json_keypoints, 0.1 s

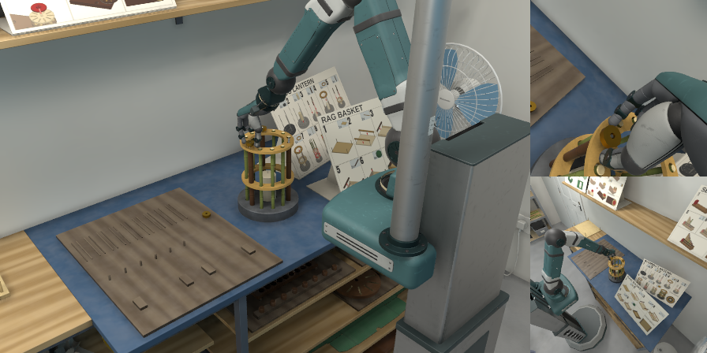R 577 31 1098, 0 0 -100, 100 3 0, 17, tips 10 24 124, 20 67 126, 7 45 69. Base. Camera -541 906 1764, 67 -56 -48, -65 -76 -2
{"arm": {"points": [576.5, 30.6, 1218.0, 558.0, 30.0, 1097.9, 595.2, 31.1, 1098.0], "thumb": [10.0, 24.2, 124.2], "index": [20.3, 67.2, 125.7], "middle": [6.8, 45.4, 69.2]}, "base": [0.0, 0.0, 0.000]}

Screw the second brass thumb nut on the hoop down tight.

{"arm": {"points": [576.6, 30.5, 1218.0, 563.3, 30.2, 1098.0, 590.2, 31.0, 1098.0], "thumb": [-2.7, 31.8, 124.2], "index": [30.9, 59.5, 125.7], "middle": [6.8, 45.4, 68.4]}}
